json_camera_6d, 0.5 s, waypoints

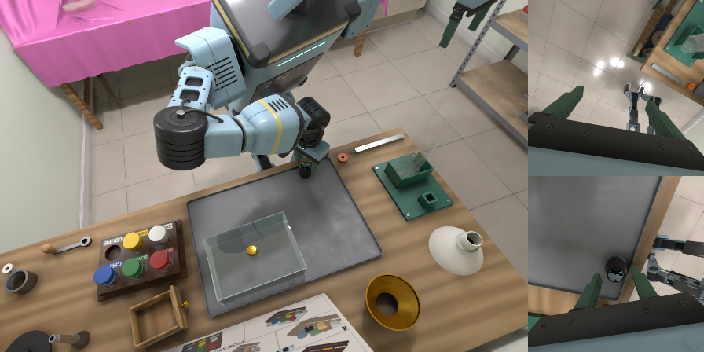R 128 -36 850, 8 51 86, -72 -57 40, 52. L 535 -389 769, 7 53 85, -83 50 -24, 110. Base. Camera 769, -8 -53 -85
{"right": {"position": [0.128, -0.036, 0.850], "rotation": [-0.690, 0.646, -0.325, -0.720, -0.565, 0.403], "gripper": 0.052}, "left": {"position": [0.535, -0.389, 0.769], "rotation": [0.550, 0.687, -0.475, -0.832, 0.502, -0.237], "gripper": 0.110}, "base": [0.000, 0.000, 0.000]}

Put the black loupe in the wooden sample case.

{"right": {"position": [0.128, -0.032, 0.856], "rotation": [-0.691, 0.645, -0.326, -0.719, -0.567, 0.402], "gripper": 0.020}, "left": {"position": [0.535, -0.389, 0.769], "rotation": [0.550, 0.687, -0.474, -0.832, 0.502, -0.238], "gripper": 0.110}, "base": [0.000, 0.000, 0.000]}
